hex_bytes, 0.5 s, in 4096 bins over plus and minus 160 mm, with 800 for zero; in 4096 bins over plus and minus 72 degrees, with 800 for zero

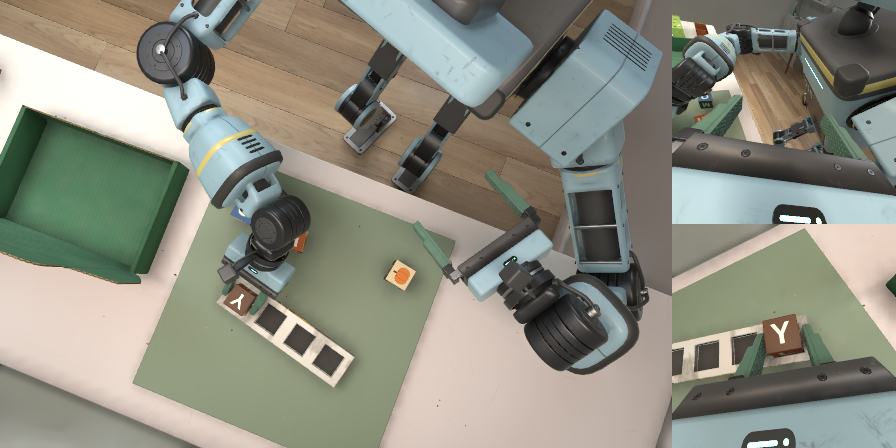R -171 946 -32, -41 70 -58, -82 0 57, 50. L 164 700 101, -53 31 79, 82 -6 58, 110. Base. Camera 1839, 0 99 11, 100 0 0

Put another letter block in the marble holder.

6DE7ED3AD8A580376166A800800800800800800000800800800
